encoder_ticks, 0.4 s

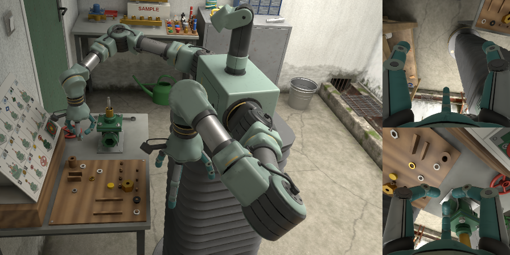R joints 98 43 -115 94 -105 82 -59, 516 -260 126, -4 5 -100, -14 -99 -4, 26, tips 0 -21 133, 18 11 132, -18 11 133. L joints 120 68 -81 137 -104 134 -35, 278 298 366, 0 0 -100, 50 -87 0, 142, tips 0 82 147, 71 -41 147, -71 -41 147. Torso joints 410. Base. Camera 487 890 967, -29 -77 -57, -95 29 9
3164,2541,741,3114,851,2987,1377,26,0,-21,133,18,11,132,-18,11,133,3409,2824,1128,3606,859,3571,1646,142,0,82,147,71,-41,147,-71,-41,147,410,0,0,2048

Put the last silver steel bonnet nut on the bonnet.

3099,2372,757,3036,822,2947,1391,26,0,-21,133,17,11,133,-19,11,133,3409,2825,1128,3606,860,3571,1646,142,0,82,147,71,-41,147,-71,-41,147,410,0,0,2048
